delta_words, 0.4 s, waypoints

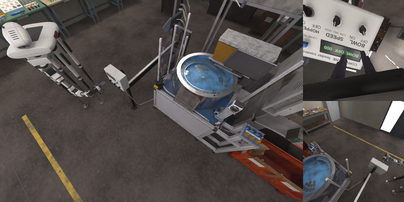R -629 1135 883, 64 0 77, -66 51 55, 36. Base. Camera 1235, -1 88 47, 100 1 0

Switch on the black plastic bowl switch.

R right 15 down 56 away 37 tipaway 0 B500500500
